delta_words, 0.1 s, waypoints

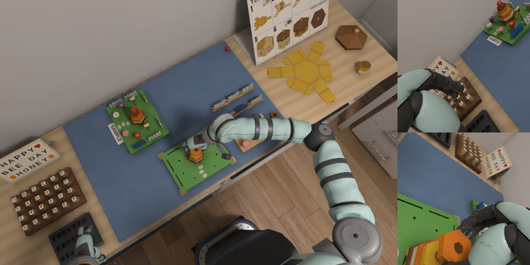R -11 969 264, 1 100 -1, -100 1 -5, 37, tips 13 14 104, 20 64 105, 5 64 105. L -293 847 -46, 0 100 0, 53 0 -85, 81, tips 13 10 103, 18 -89 104, 3 -89 105. Base. Camera 1098, 0 95 32, 100 0 0

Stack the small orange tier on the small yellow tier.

R left 1 down 21 away 1 cw 2 close 15t501513498i499494499m500493498 L right 0 tipaway 0 B499499500
